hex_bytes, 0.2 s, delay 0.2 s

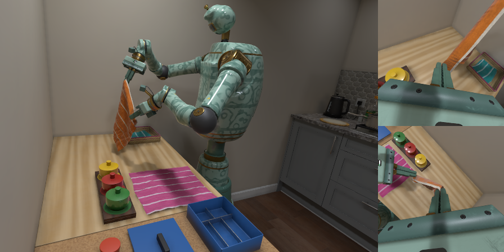R -304 140 1160, -31 84 -44, -95 -29 11, 2. L -239 286 1043, -76 59 26, 32 -1 95, 2. Base. Camera 537, 3 28 96, 99 -10 0

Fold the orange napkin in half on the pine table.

84181B7B27FD7E87CEFFF7D083E8597F9845801F40800800800
